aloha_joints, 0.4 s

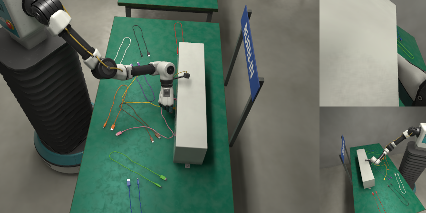R joints 6 42 57 10 -90 134, 237 -680 39, 6 -14 -99, -84 -54 2, 0, tips 18 35 106, 19 55 107, 6 46 63, -10 44 56, -22 42 50. Torso joints 439. Base. Camera -530 -1156 1344, 47 34 -82, 62 -78 3
[0.098, 0.738, 0.999, 0.169, -1.568, 2.335, 0.00, 0.018, 0.035, 0.106, 0.019, 0.055, 0.107, 0.006, 0.046, 0.063, -0.010, 0.044, 0.056, -0.022, 0.042, 0.050, 0.439, 0.000, 0.000, 0.000]

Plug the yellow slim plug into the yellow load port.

[0.181, 0.735, 0.907, 0.166, -1.580, 2.250, 0.00, 0.022, 0.057, 0.091, 0.026, 0.029, 0.086, 0.006, 0.046, 0.063, -0.010, 0.044, 0.056, -0.022, 0.042, 0.051, 0.439, 0.000, 0.000, 0.000]
